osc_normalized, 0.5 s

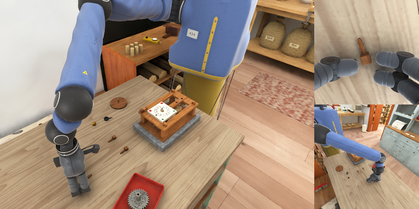R 1012 -97 10, 1 0 -100, 61 79 0, 22, tips 0 -23 158, 15 22 160, -15 21 160. Base. Camera 1211 290 687, -67 -34 -65, -48 87 4

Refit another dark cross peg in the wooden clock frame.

[-0.006, 0.000, -0.016, 0.000, 0.000, 0.000, 0.93, 0.000, 0.025, 0.000, 0.000, -0.038, 0.000, 0.000, -0.038, 0.000, 0.000, 0.000, 0.000]
